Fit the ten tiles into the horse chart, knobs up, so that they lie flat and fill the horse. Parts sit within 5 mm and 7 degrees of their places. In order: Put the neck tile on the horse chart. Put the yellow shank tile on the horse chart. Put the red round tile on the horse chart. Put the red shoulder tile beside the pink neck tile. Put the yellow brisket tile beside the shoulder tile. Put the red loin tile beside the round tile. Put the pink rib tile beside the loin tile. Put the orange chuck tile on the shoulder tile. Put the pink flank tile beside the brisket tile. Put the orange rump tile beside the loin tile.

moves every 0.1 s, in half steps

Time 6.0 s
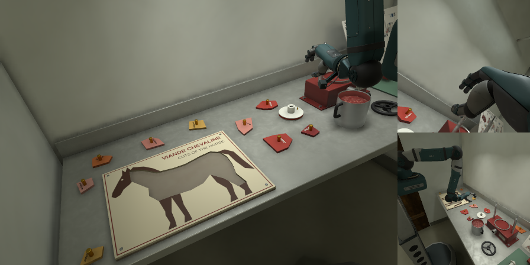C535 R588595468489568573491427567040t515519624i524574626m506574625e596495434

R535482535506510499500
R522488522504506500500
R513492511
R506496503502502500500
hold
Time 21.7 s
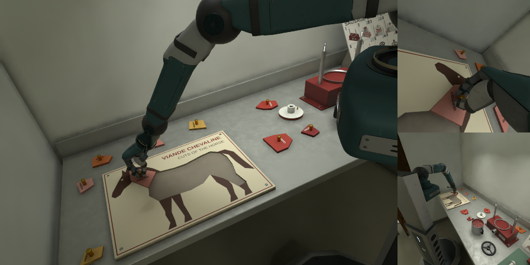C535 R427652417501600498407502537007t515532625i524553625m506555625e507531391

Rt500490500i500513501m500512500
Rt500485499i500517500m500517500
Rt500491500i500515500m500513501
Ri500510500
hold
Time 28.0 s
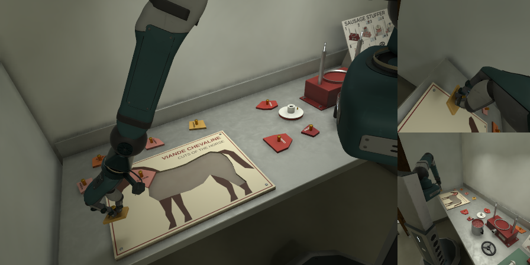C535 R430628361501599517403505478002t515535624i523547625m506556625e506504361

R609486568488530497500
R611492570488532497500
R611498572488534497500
R611502572488534499500
R609504570488536499500i500502501
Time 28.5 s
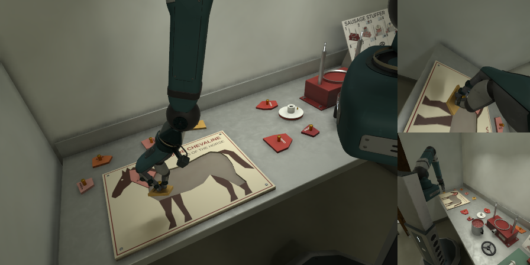C535 R458627377504600505400504507002t515535624i523547625m506556625e512490371

R609506570488538499500
R609508570490538499500
R609512570490540501500
R609516570490542501500t500507497i500498499
R609520570490542501500
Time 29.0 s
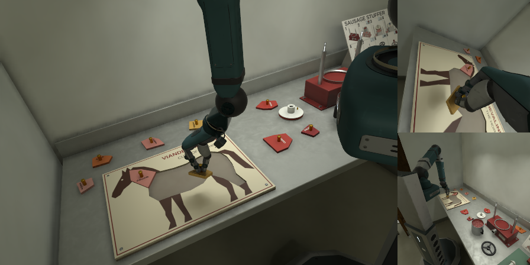C535 R486630393503600493409505541002t516536624i524548625m506556626e516488385

R605524568490542501500
R596532561492542501500t500508498i500502500
R583542552492536501500
R562548538496528500500
R541550526498518500500
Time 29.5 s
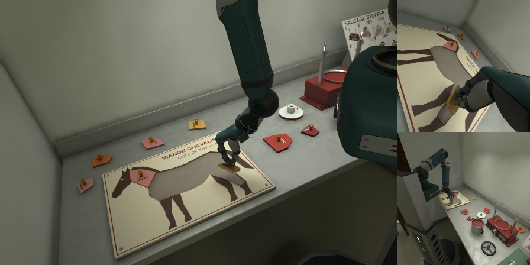C535 R506640405498599486426508567001t515535624i523548625m506556626e519497403

R522540516
R509528509500504500500
R502516504
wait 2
R500500500
hold
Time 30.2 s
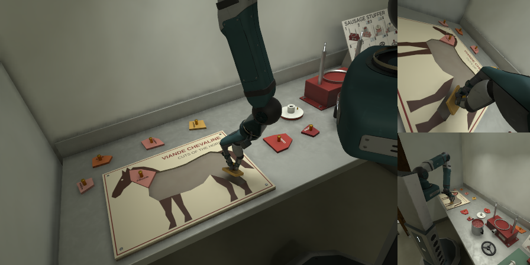C535 R508645407498599486428508569001t515535624i523548625m506556626e519504406

hold
R496510496504494502500t500507498m500495497
R493518493508490503500t500506498
R493520495506492503500t500505499m500496498
R498518498t500504499
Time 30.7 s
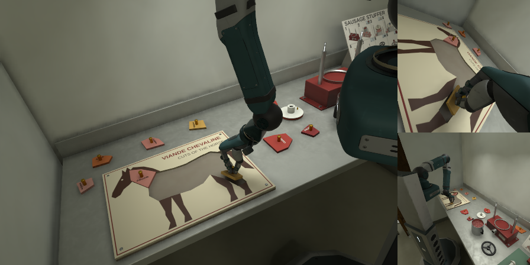C535 R507648406497599489424505565002t515535624i523547625m506556625e517508406

R500514500m500497499
R502510502t500504499
R502506502
R502504502
R500504500t501503499
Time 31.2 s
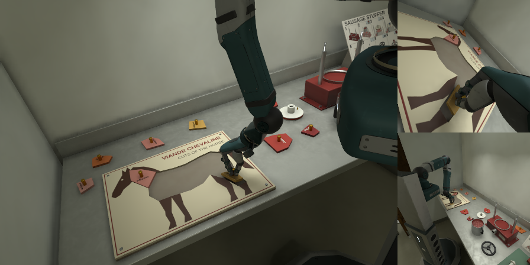C535 R507650406497599489424504565002t515535624i523547625m506556625e517511406

R500506498
R498506496m500498499
R497506494500498500500
R500506496
R500506496
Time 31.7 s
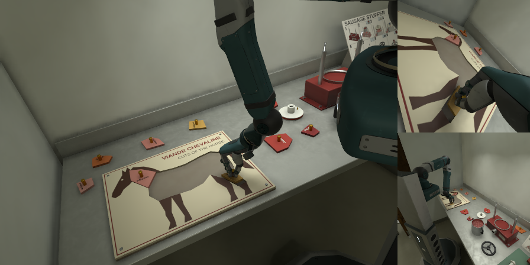C535 R507651406496599490424504565002t515534624i523547625m506556625e516512406

hold
R502504496
R505504493
R511504489
R513504487498500500500
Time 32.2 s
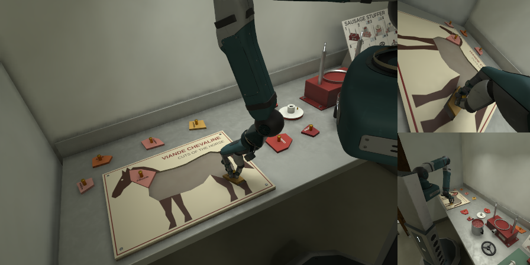C535 R508652404496599489424504564003t515535624i523548625m506556625e516513406

R511502487
R509502489
R507504491
R505504493
hold
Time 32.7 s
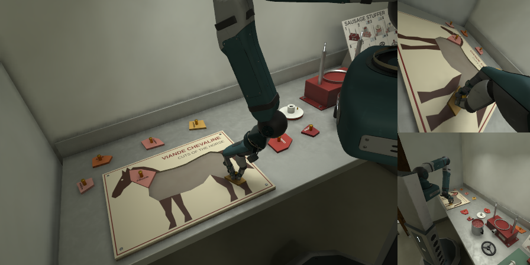C535 R509652402496599489424504564003t515535624i523548625m506557625e515514405

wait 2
Rt500501500m500499500
Rt499500500i500501500m500499500
R502500498t500498500i500503501m500502500
R502496498t500496500i500504501m500504500
R502480498t500489500i500515501m500511500
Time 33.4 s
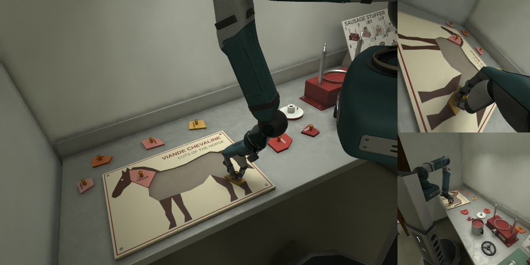C535 R509651402496599489424504564008t515532624i523549625m506560625e516513405

R504464502500502500500t500485500i501529500m500518499
R515446513503510508500t500490500m500513500
R529438527506520518500i500514499m500506500
R551450551511534529500i500502500
R573468571511548535500
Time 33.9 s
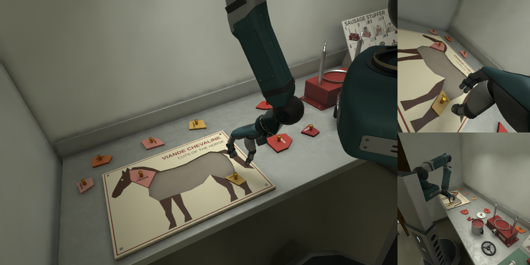C535 R516638410480598496437491577040t515520624i524575625m506575625e521506410

R586484582507556531500
R591492588500558522500
R591496590489560513500
R593496590480560506500
R593498588470558499500
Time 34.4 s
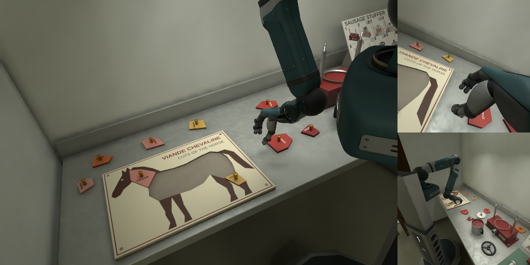C535 R538636432467594502485492599040t515520624i524574625m506575625e543510432

R591498586461556494500
R586498580455552492500
R581496575453546492500
R570496564457538492500
R559496553463530493500
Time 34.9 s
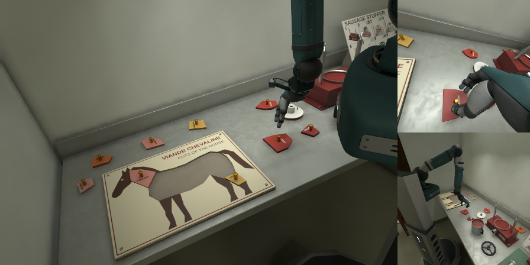C535 R556636449468593479525529592040t515520624i524574625m506575625e566492436

R544498538474522496500
R531500525484514498500
R519500514492506499500
R511500507496502498500
hold
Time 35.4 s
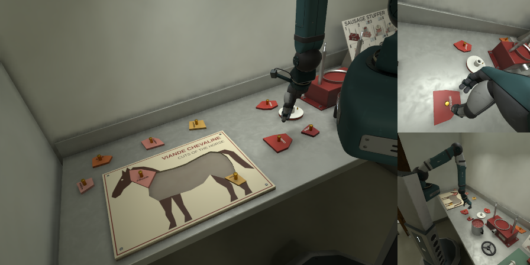C535 R561635453468590472534539586040t515520624i524574625m506575625e573490436

hold
hold
hold
R493520495500498500500t500505500i500495500m500495500
R487540487500496500500
R482556482500494500500t500505500i500495500m500495500
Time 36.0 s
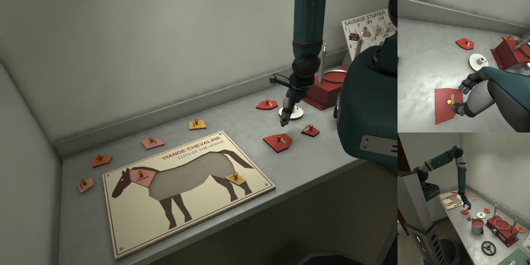C535 R560641451468590471532539586031t515524624i524570625m506570625e572493438

R480560480500492500500t500504500i500495500m500495500
R480556480500494500500t500504500i500495500m500495500
R484546483500494500500t500504500i500495500m500495500
R489532489t500504500i500494500m500495500
R493520493t500504500i500494500m500495500
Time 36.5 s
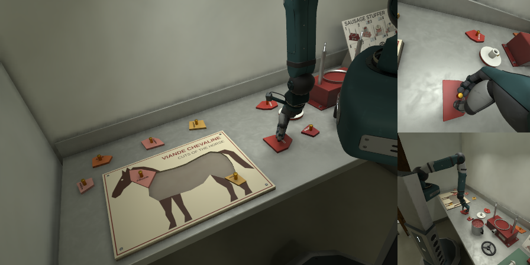C535 R556653447470590469527539588018t515529624i524562626m506563625e566506441

Rt500504500i500494500m500495500
R500504498t500504500i500500499m500495500
Rt500504500i500502500m500501500
Rt500502499i500498499m500500499
Rt500506498i500494499m500498499
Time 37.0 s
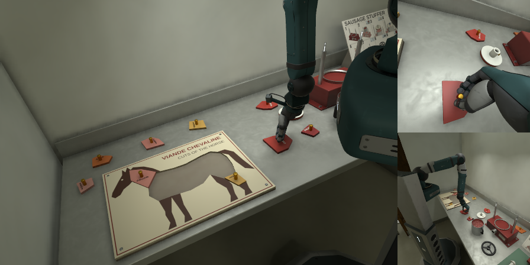C535 R556654447470590469527539588011t516532624i524558625m506559624e566507441

Rt500507498i499494499m500497499
Rt500506498i499497499
hold
Rt500505499i500498500m500498500
hold
R498498500
R498496500
R498488500
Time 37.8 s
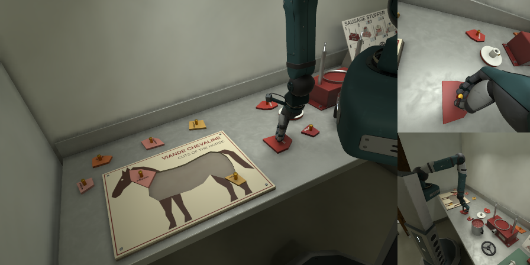C535 R556653447470590469527539588010t515533624i524557626m506558625e566507441

R498472498i499497499
R496454498t501506499i499495499m500496499
R489430495496506502500t501505499
R481412492490514503500
R460408484480530506500t501506498i499495498
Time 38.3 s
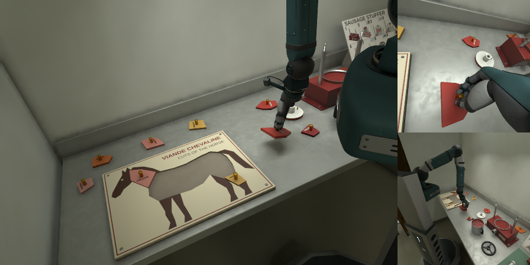C535 R553637446466588468533543584007t515535624i524556626m506556625e566493436

R439420474473544507500m500497499
R421442467468556503500
R412464462466562497500
R408482461465564489500
R406494461466562481500
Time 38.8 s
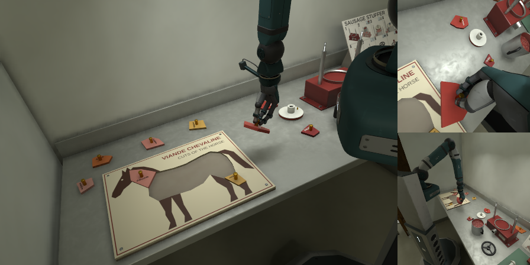C535 R532625437450580467568560542006t515535624i524556626m506556625e553480423

R406504459471562473500
R406510459476560464500
R406516461484558459500
R408522463490556455500
R416532464498550454500
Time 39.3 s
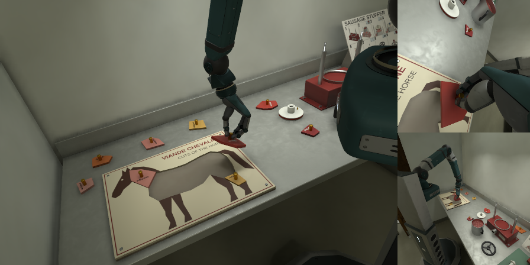C535 R508629426464591478593535491005t515535624i524556626m506555625e531490412

R427538469502542458500
R446546479505532467500
R465550487506522479500
R484542496503510490500
R494530501502504496500t502505499i498495498m500498498
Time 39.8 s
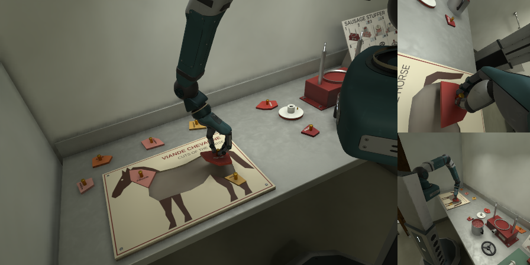C535 R497641422482597487595514471005t515535624i524556626m506555625e518509407

R500516502
R502508502
hold
hold
hold
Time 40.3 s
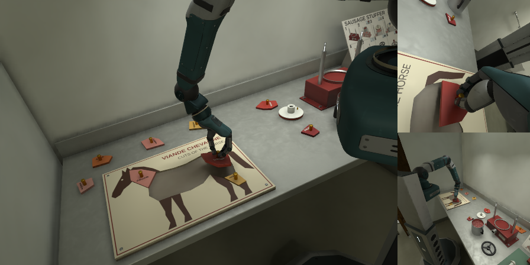C535 R497642422481597487595514471005t516535624i523556625m507555624e518511408

R498504504495488507500t501504499i500496499m499500500
R497510508491480511500t500503499
R499514506493484509500m500501501
R498516502t500502500i499497499
R500514498
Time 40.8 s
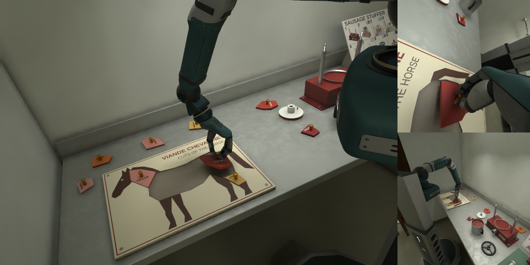C535 R497646423478596481596518480007t515534624i524555626m506556625e518513409

R500510498
R500510498500500500500
R500512496i500498499
R497512494500498500500t501502499
R497510494
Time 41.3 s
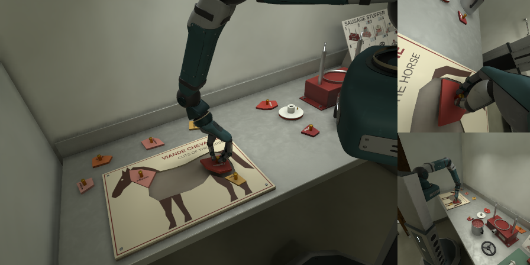C535 R496649422478596480596518480007t516534624i524556625m506556625e517516409

R497510494500498500500
R498510496
R498510496
R500508498
R500504498
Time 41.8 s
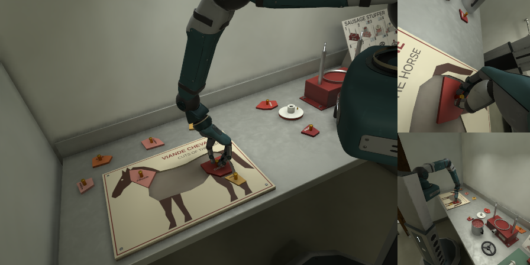C535 R496651421479596480597518481008t516533624i524555625m506556625e516519408

R502502500
R506500495
R511500491
R511500491
R511500491
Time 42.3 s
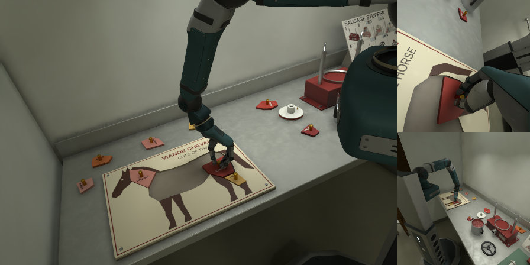C535 R498651419479596481597518481008t516533624i524555625m506556625e516518408

R509500493
R508500495
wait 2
R500500500500500500500
hold
Rt500502500i499499500
Rt500501500i500499500
Rt500499500i500501500m500501500
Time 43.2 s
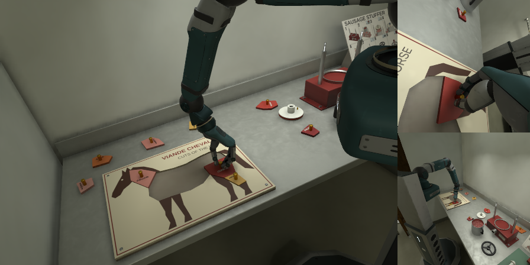C535 R499651418479596481597518481009t515532625i524555625m506556625e516517407

Rt500497500i500503500m500504500
R500500500t500495500i500505500m500506500
Rt500486500i500518500m500516501
Rt500489500i500516500
Rm500510500
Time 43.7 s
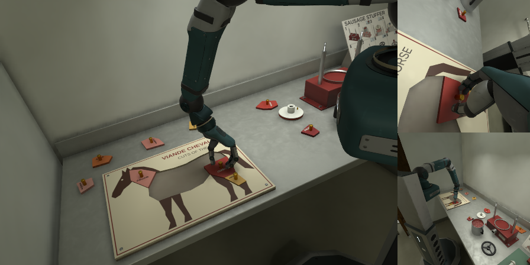C535 R499651418479596481597518481037t515520625i524571625m506572626e516517407

Rt500499499i500506500
Ri500504500
Ri500504500
hold
Ri500503501
R500498500
R500492500
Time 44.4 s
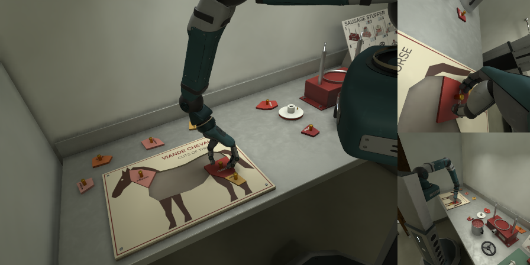C535 R499651418479596481597518481040t515520624i524576626m506574625e516516407

R502480502
R502464504500498504500i500499500
R509446511503496514500i500498500
R520438522511494527500
R534448537520488546500
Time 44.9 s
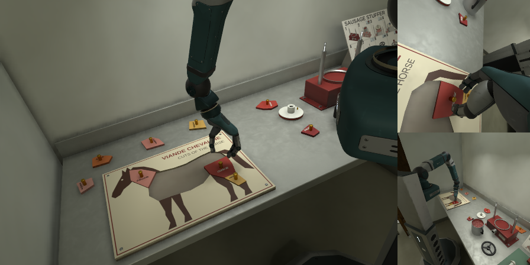C535 R501639421466593485594532486039t515520624i524575626m506574625e520503408

R545468550530480557500
R550482560540476560500
R550490564549474556500
R551496568557472547500
R553498571562470538500
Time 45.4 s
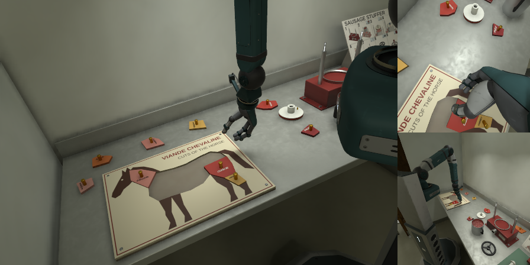C535 R512634438427569504567569528039t515520624i524574626m506574625e535491417

R558500579567470526500
R560502585568472514500
R561502589566472500500
R561502591565474488500
R561500597560474476500
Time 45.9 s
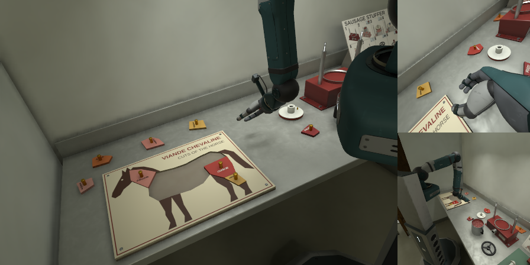C535 R526634460422559520550540577039t515520624i524574626m506574625e548504433

R562500599553474465500
R562500601542474456500
R560500601531474451500
R558498603521474446500
R558496603513472443500
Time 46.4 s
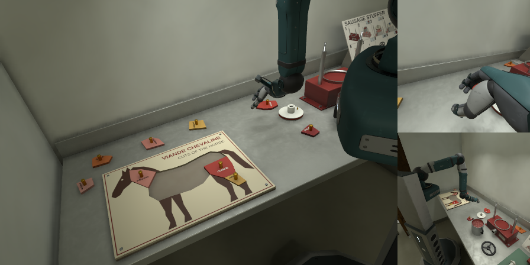C535 R541634486446581524534496594039t515520624i524574626m506574625e563507440

R558496603504468441500
R556496599496466442500
R553496595491464445500
R549498588487464451500
R541498574486468459500
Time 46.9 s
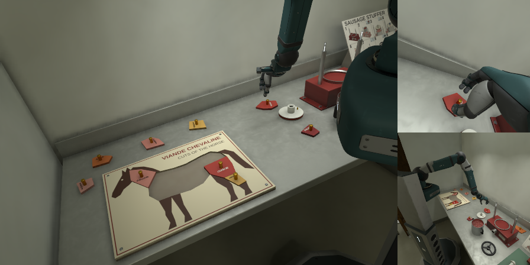C535 R555634510485599508500492600039t515520624i524574626m506574625e572505442

R534498559487474469500
R524498542492480479500
R517500529495486486500
R509500515497492492500
R505500506
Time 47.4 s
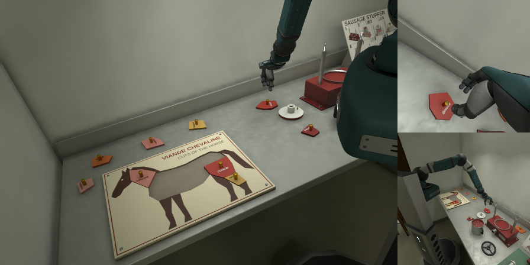C535 R560634518500600500486500599039t515520624i524574626m506574625e575508443

R502500502
R500500500500500500500
R500500500
hold
R500502500t500504501i500494500m500495500
R498520498
R498542498t500504500i500493499m500495500
